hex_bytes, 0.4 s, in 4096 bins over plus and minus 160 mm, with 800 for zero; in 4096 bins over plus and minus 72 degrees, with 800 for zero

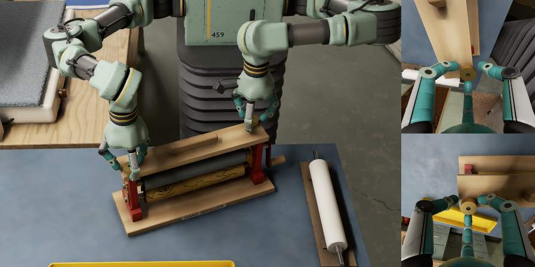R -155 952 905, 0 100 0, 99 0 -14, 42, tips 0 -29 146, 25 15 147, -25 14 147. L 135 952 1071, 1 100 -1, -70 1 71, 42, tips 0 29 146, 25 -15 147, -25 -14 146. Base. Camera 1148, 0 68 73, 100 -1 0

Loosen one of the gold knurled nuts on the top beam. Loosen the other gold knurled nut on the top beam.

8008067FE803801D3BC0A8008548007D87E28018377E28058017FF7FB7F57FFD3BC1E8007CC8067D1820806845830802800800800
